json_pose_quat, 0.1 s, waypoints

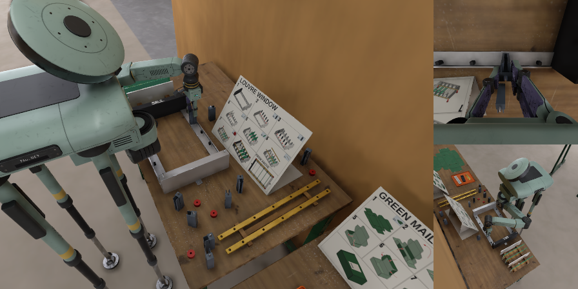R 520 209 78, 0 0 -100, 0 100 0, 21. Base. Camera 167 -706 871, 32 61 -72, 89 -46 0
{"arm": {"position": [0.520, 0.209, 0.078], "rotation": [0.000, -0.002, 1.000, 0.002], "gripper": 0.021}, "base": [0.000, 0.000, 0.000]}

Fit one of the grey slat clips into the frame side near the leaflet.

{"arm": {"rotation": [-0.001, -0.002, 1.000, 0.000], "gripper": 0.036}, "base": [0.000, 0.000, -0.001]}
